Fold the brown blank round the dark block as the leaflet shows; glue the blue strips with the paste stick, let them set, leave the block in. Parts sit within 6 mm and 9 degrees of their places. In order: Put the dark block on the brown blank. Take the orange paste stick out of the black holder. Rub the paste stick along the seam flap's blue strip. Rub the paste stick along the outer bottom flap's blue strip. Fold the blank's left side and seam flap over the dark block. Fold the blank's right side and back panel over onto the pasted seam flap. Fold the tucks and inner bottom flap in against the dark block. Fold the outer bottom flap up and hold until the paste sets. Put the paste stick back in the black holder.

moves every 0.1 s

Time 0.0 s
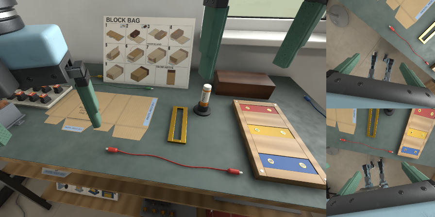C541 R524522299501600500596500527110e594499294 L457539287500600501596500527110e391504251 E484540

hold
R500498500e498502503 L500498500
R500494499e495505508 L500494499e500503504
R500488499e495500508 L500488499e501502507
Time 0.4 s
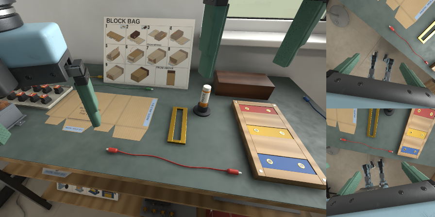C541 R524522299501600500596500527110e593501296 L457538287500600501596500527110e391506252 E484540

R500482500e497489502 L500483500e502496506
R500477500e499480497 L501477500501500500500e503490504
R501474499501500500500e499477496 L501474499e504488504
R500474499e499476496 L500473500e504486503
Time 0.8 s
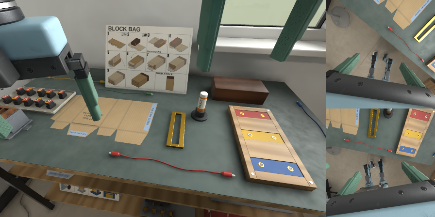C541 R524520301500600501596499527110e591504299 L456537289500600502596499527110e391512257 E484540

R500475500e499476496 L500475500e504484502
R500478501e500478496 L500478501e503484501
R500478500e500478496 L500478500e503484500
R500480500e500479497 L500480500e502484500
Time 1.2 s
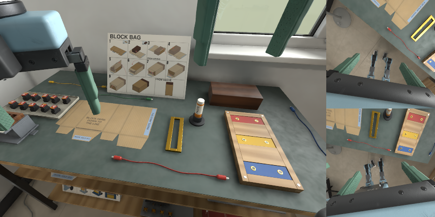C541 R523520303500600501596499527110e590503299 L455536292500600502596499527110e392514259 E484540

R500478500e500479497 L500479500e503483500
R500479500e500478497 L500479500e503483500
R500478500e500478496 L500478500e503483500
R500479500e500479496 L500479500e503483500
